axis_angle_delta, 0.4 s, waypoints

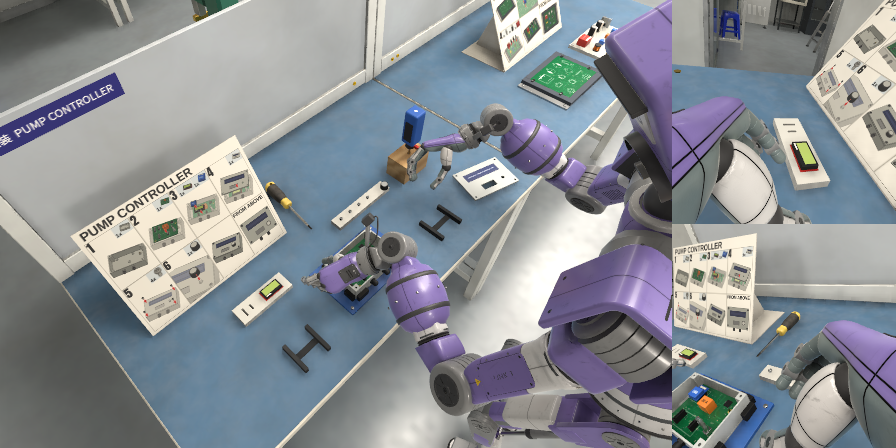R 483 -149 162, -6 70 -71, 100 9 0, 40, tips 15 19 124, 21 74 125, 4 74 125, -12 75 122. L 580 183 86, 70 -9 -71, -15 -99 -1, 35, tips 15 -13 124, 15 -81 125, 6 -44 74, -10 -40 66. Base. Camera 214 596 1006, 35 -48 -80, -82 -57 -2

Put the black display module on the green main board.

right position: 0.0 0.0 0.0; gripper: 4.0; thumb: 0.0 0.0 0.0; index: 0.0 0.0 0.0; middle: 0.0 0.0 0.0; ring: 0.0 0.0 0.0
left position: 3.1 7.6 -1.1; rotation: 0.57 -0.82 -0.03 0.5; gripper: 4.2; thumb: 0.0 0.5 0.0; index: 0.0 -0.5 0.0; middle: 0.0 0.0 -0.1
base: 0.0 0.0 0.0
